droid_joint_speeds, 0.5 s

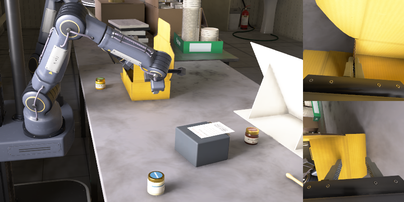R joints 19 22 6 93 36 70 -25, 487 -181 84, 14 81 -56, -1 -57 -82, 60. L joints -50 23 -28 119 -91 23 101, 516 90 47, 76 0 -65, 0 -100 0, 2. Torso joints 326. Base. Camera 135 -1556 532, 23 91 -35, 97 -23 2

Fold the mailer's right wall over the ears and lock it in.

[-0.54, -0.08, -0.06, 0.06, -0.59, -0.35, 0.63, 0.41, 0.00, 0.00, 0.00, 0.00, 0.00, 0.00, 0.00, 1.00, 0.000, 0.000, 0.000, 0.000]
